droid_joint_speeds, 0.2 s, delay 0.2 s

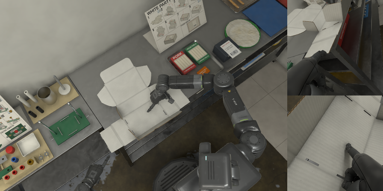R joints 78 28 -94 75 87 -68 -33, 502 -143 846, -7 -45 -89, 15 88 -45, 66, tips 15 16 107, 27 150 88, 6 44 75, -10 40 66, -21 39 60. L joints 6 77 -31 96 118 -40 -70, 371 382 814, 7 -10 -99, -57 81 -12, 63, tips 16 -15 107, 26 -143 97, 6 -44 74, -10 -40 66, -21 -39 60. Torso joints 326. Base. Camera 52 235 2261, 36 -20 -91, -58 -81 -5

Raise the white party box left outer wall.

[0.00, 0.00, 0.00, 0.00, 0.00, 0.00, 0.01, 0.47, 0.000, 0.000, 0.000, 0.008, 0.000, 0.000, 0.000, 0.000, 0.000, 0.000, 0.000, 0.000, 0.000, 0.000, 0.000, 0.00, 0.00, 0.00, 0.00, 0.01, 0.00, -0.01, 0.35, 0.000, 0.000, 0.000, 0.000, 0.000, 0.000, 0.000, 0.000, 0.000, 0.000, 0.000, 0.000, 0.000, 0.000, 0.000, 0.000, 0.000, 0.000, 0.00]
